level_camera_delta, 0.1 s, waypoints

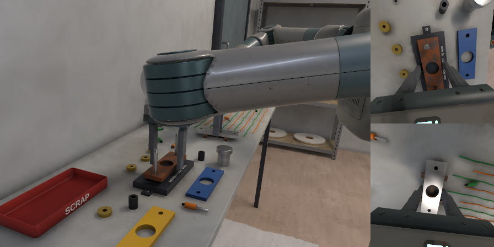R 152 367 1119, 1 100 0, 28 0 96, 56. L -33 354 757, 0 100 0, 93 0 -38, 72. Base. Camera 1194, 2 29 96, 100 -6 0

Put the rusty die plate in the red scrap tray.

R500500500500500500490 L499499500500499500460 B500500500
